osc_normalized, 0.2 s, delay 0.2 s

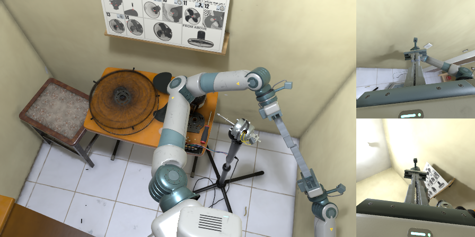R 528 120 1155, 0 87 49, 50 43 -75, 6. L 522 144 1165, 0 -87 -49, -50 -43 75, 2. Base. Camera -14 -29 2259, 21 39 -90, 85 -52 -3

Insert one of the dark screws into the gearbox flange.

[0.000, 0.000, 0.000, 0.000, 0.000, 0.000, 0.91, 0.001, 0.002, 0.000, -0.006, 0.001, 0.000, 0.80, 0.000, 0.000, 0.000]
